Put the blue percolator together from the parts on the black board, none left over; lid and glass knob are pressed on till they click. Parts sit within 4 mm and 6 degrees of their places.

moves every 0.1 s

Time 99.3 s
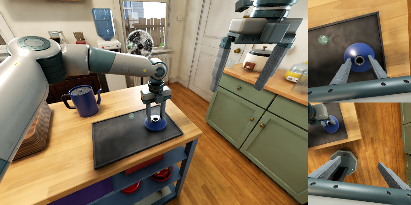C535 R563546329500600500600500506128e632495282 L503610363500600500594500535057e427524328

hold
L499499499501500499460
L499499499500500499460
L499499499500500500460
L499499499500500500490
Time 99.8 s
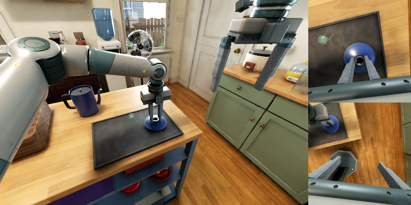C535 R563546328500600500600500506128e632495283 L503611363500600500594500535033e427525328

L499499499500500500490
L499498499500500500490
hold
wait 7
L498499498
hold
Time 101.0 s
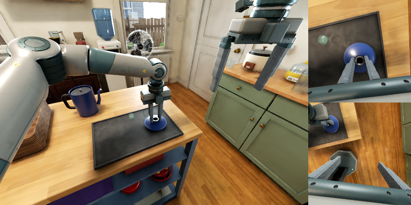C535 R563546328500600500600500506128e632495283 L503610362500600500594500535033e427525328

hold
hold
hold
L495488501
L489476502e493487494
L477460505
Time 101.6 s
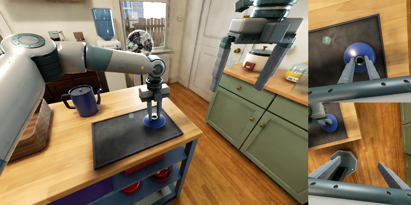C535 R563546328500600500600500506128e632495282 L502607363500600500594500535033e426523327

L466452507
L457448510
L453449512
L450451512
L448453513e471484483
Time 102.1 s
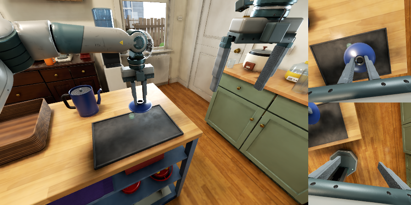C535 R563546329500600500600500506128e632495283 L482584368500600500594500535033e413514321

L445456513e471486483
L443460514e473489484
L441464515e474494486
L439468515e475497487
L437474516e475500488
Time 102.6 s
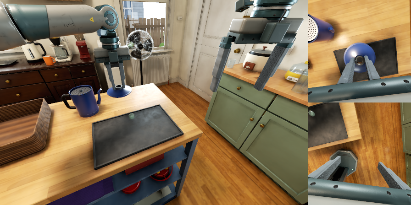C535 R563546329500600500600500506128e632495283 L457568375501600500594500535033e400509314

L435478516e477502489
L433484517e478505490
L432490517e480507492
L432497517e481510494
L433503517e483513496
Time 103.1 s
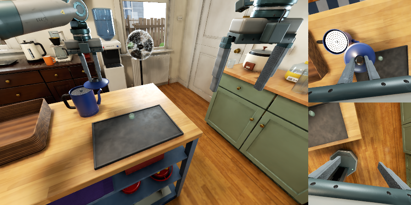C535 R563546329500600500600500506128e632495283 L429564383501600500594499535033e390511309

L434509517e485515498
L436513516e488516500
L446515514
L458514510
L476508506
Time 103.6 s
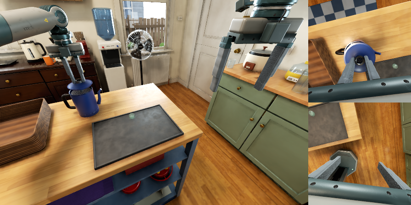C535 R563546328500600500600500506128e633495282 L406569389501600499594500535033e384517308

hold
hold
hold
hold
hold
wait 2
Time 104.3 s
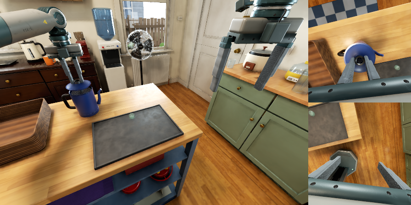C535 R563546328500600500600500506128e632495283 L403570390500600500594500535033e384518308

L501499498
hold
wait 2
L501505499
L501512498
L500517498
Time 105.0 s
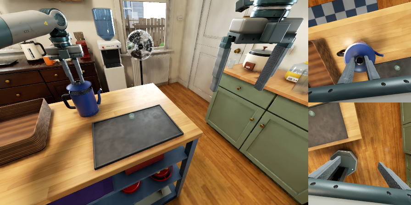C535 R563546328500600500600500506128e632495283 L404571390500600500594500535033e383519308

L500517498
L500515499
L500514499
L500513499
L500516499
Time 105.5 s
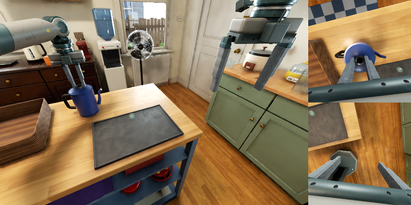C535 R563546329500600500600500506128e632495283 L403577390500600501594500535033e381522308

L500517499
L500517499499500499500
hold
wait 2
L500510499
L500505499
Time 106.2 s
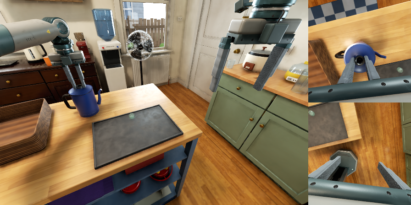C535 R563546329500600500600500506128e632495284 L403577391500600501594500534032e380522309

L500501499
L501498499
hold
hold
L500498498
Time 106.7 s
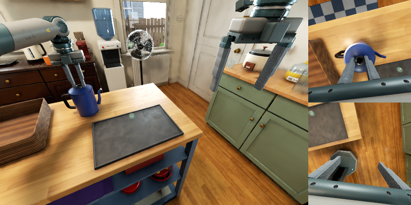C535 R563546329500600500600500506128e632495283 L404577390500600500594500535032e381522308

hold
hold
L500498499500500500525
hold
hold
